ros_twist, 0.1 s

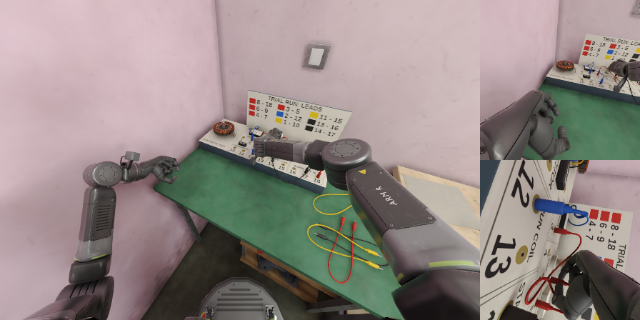R 705 -210 946, 27 -82 -51, 96 29 5, 1, tips 18 34 106, 18 56 109, 6 45 63, -10 43 56, -22 42 51. L 463 234 988, 2 -67 -74, -100 -4 0, 11, tips 17 -28 106, 18 -66 108, 6 -43 74, -10 -40 66, -21 -39 60. Base. Head 0 45. Camera 76 1 1459, 70 0 -71, 0 -100 0

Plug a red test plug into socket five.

right_twist: {linear: {x: 0.002, y: -0.004, z: -0.029}, angular: {x: 0.00, y: 0.00, z: 0.00}}
right_gripper: {position: 0.000}
right_thumb: {thumb_x: 0.000, thumb_y: 0.000, thumb_z: 0.000}
right_index: {index_x: 0.000, index_y: 0.000, index_z: 0.000}
right_middle: {middle_x: 0.000, middle_y: 0.000, middle_z: 0.000}
right_ring: {ring_x: 0.000, ring_y: 0.000, ring_z: 0.000}
right_little: {little_x: 0.000, little_y: 0.000, little_z: 0.000}
left_twist: {linear: {x: 0.000, y: 0.000, z: 0.000}, angular: {x: 0.00, y: 0.00, z: 0.00}}
left_gripper: {position: 0.012}
left_thumb: {thumb_x: 0.000, thumb_y: 0.000, thumb_z: 0.000}
left_index: {index_x: 0.000, index_y: 0.000, index_z: 0.000}
left_middle: {middle_x: 0.000, middle_y: 0.000, middle_z: 0.000}
left_ring: {ring_x: 0.000, ring_y: 0.000, ring_z: 0.000}
left_little: {little_x: 0.000, little_y: 0.000, little_z: 0.000}
cmd_vel: {linear: {x: 0.000, y: 0.000}, angular: {z: 0.00}}
head: {pan: 0.00, tilt: 0.00}
